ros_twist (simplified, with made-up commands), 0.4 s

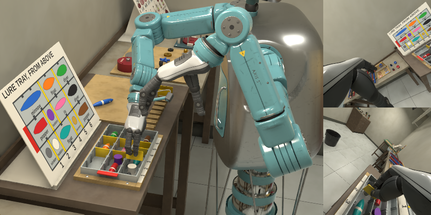R 398 129 70, 4 9 -100, 22 97 10, 0, tips 15 40 124, 21 52 126, 4 53 125. L 309 475 389, 0 0 -100, -100 0 0, 96, tips 15 12 123, 21 -106 124, 4 -106 125. Base. Camera 352 1483 900, -2 -89 -45, -100 -1 5

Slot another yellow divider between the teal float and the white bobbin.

right_twist: {linear: {x: 0.000, y: -0.001, z: -0.018}, angular: {x: 0.00, y: 0.00, z: 0.00}}
right_gripper: {position: 0.000}
right_thumb: {thumb_x: 0.000, thumb_y: 0.000, thumb_z: 0.000}
right_index: {index_x: 0.000, index_y: 0.000, index_z: 0.000}
right_middle: {middle_x: 0.000, middle_y: 0.000, middle_z: 0.000}
left_twist: {linear: {x: 0.000, y: 0.000, z: 0.000}, angular: {x: 0.00, y: 0.00, z: 0.00}}
left_gripper: {position: 0.096}
left_thumb: {thumb_x: 0.000, thumb_y: 0.000, thumb_z: 0.000}
left_index: {index_x: 0.000, index_y: 0.000, index_z: 0.000}
left_middle: {middle_x: 0.000, middle_y: 0.000, middle_z: 0.000}
cmd_vel: {linear: {x: 0.000, y: 0.000}, angular: {z: 0.000}}
